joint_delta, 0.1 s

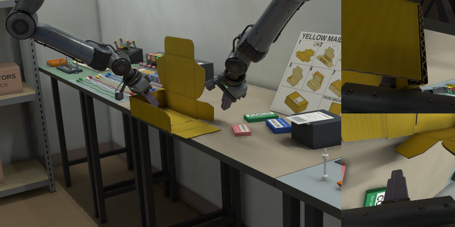R joints 43 50 -107 103 -3 -21 121, 338 -119 881, 30 51 -81, 8 83 55, 0. L joints -24 33 -29 103 2 -33 26, 326 216 847, 55 -16 -82, 28 96 0, 13. Torso joints 631. Base. Camera -969 -1135 1327, 69 67 -27, 68 -73 -7

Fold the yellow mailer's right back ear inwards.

R453485520479565495539501 L500498497493508512494491
